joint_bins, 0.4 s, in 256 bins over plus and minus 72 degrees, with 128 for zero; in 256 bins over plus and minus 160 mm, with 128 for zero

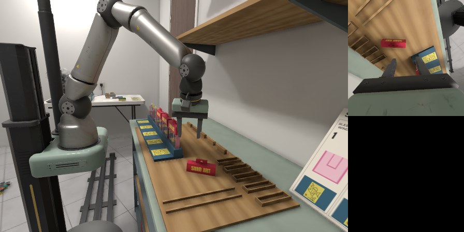R joints 17 22 -26 106 26 60 58, 437 -253 152, 10 21 -97, -91 41 0, 53. Torso joints 461. Base. Camera 221 -783 364, 28 93 -26, 96 -28 3

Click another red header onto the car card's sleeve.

90 143 108 123 81 115 187 123 128 128 128 128
